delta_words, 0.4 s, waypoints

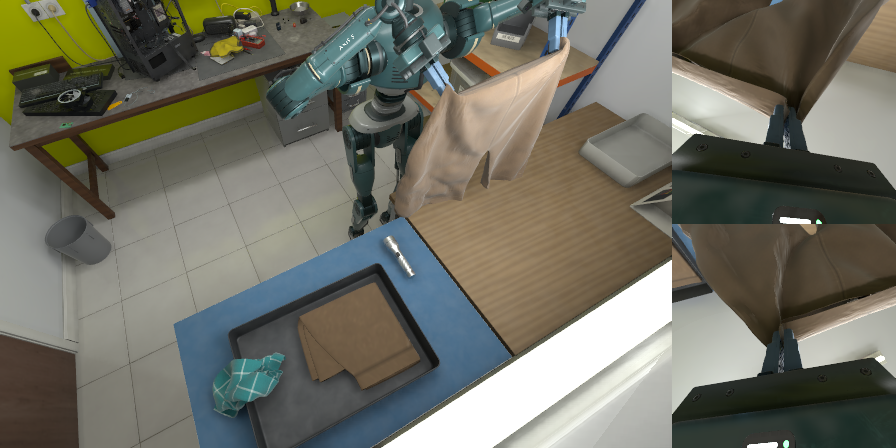R 224 432 625, 60 64 -48, 74 -23 63, 3. L 511 423 767, -2 63 -78, 96 24 17, 4. Base. Camera 1021, -4 84 54, 100 4 0

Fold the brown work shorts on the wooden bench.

R left 1 up 1 tipaway 0 close 3 L right 1 away 1 tipaway 0 close 4
